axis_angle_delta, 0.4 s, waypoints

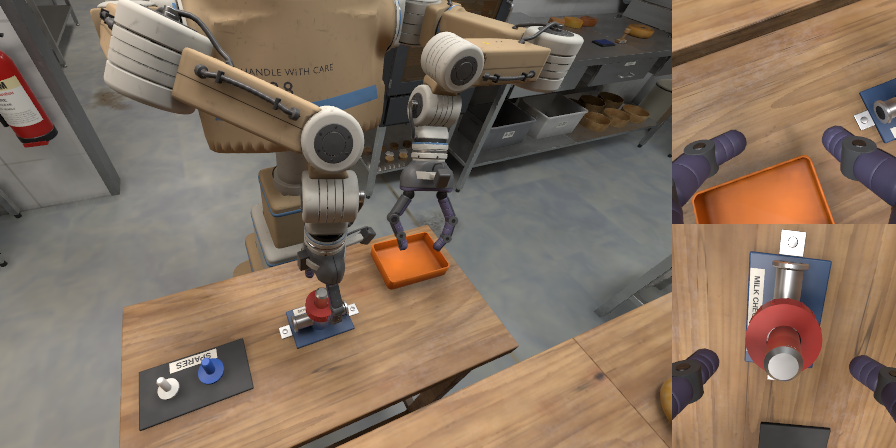R 445 -88 111, -1 -1 -100, 100 6 -1, 82, tips 0 -49 146, 0 49 146. L 440 106 169, 54 -20 -82, -34 -94 0, 47, tips 0 32 146, 0 -32 147. Base. Camera 721 -211 627, -60 30 -74, 38 92 7

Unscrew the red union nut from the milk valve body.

right position: -0.1 0.0 -3.9; rotation: -0.03 -0.07 -1.00 4.8; gripper: 8.2; thumb: 0.0 0.0 0.0; index: 0.0 0.0 0.0
left position: 0.0 0.0 0.0; rotation: 0.90 0.42 -0.10 0.1; thumb: 0.0 0.0 0.0; index: 0.0 0.1 0.0
base: 0.0 0.0 0.0
